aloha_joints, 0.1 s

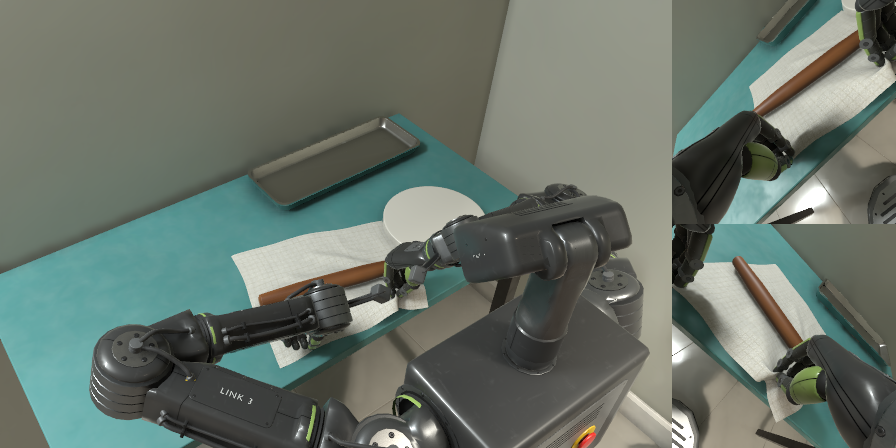R joints 71 43 -68 141 -127 100 -104, 359 -104 35, -4 0 -100, 98 20 -4, 0, tips 18 51 120, 25 59 126, 4 50 123, -12 49 122, -28 51 109. L joints 111 44 -109 141 60 -74 93, 358 105 35, -5 0 -100, -98 19 5, 0, tips 14 -43 124, 22 -52 126, 4 -50 125, -13 -51 122, -27 -52 110. Torso joints 329. Base. Camera -240 507 974, 59 -44 -67, -57 -82 3
[1.931, 0.765, -1.905, 2.469, 1.050, -1.295, 1.628, 0.00, 0.014, -0.043, 0.124, 0.022, -0.052, 0.126, 0.004, -0.050, 0.125, -0.013, -0.051, 0.122, -0.027, -0.052, 0.110, 1.242, 0.747, -1.191, 2.467, -2.215, 1.739, -1.813, 0.00, 0.018, 0.051, 0.120, 0.025, 0.059, 0.126, 0.004, 0.050, 0.123, -0.012, 0.049, 0.122, -0.028, 0.051, 0.109, 0.329, 0.000, 0.000, 0.000]

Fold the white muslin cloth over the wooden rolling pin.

[1.930, 0.765, -1.905, 2.462, 1.051, -1.292, 1.621, 0.00, 0.014, -0.041, 0.123, 0.022, -0.055, 0.126, 0.004, -0.053, 0.125, -0.013, -0.055, 0.122, -0.028, -0.056, 0.110, 1.242, 0.747, -1.191, 2.467, -2.215, 1.739, -1.813, 0.00, 0.020, 0.074, 0.106, 0.019, 0.035, 0.115, 0.005, 0.044, 0.120, -0.012, 0.049, 0.122, -0.028, 0.051, 0.109, 0.329, 0.000, 0.000, 0.000]
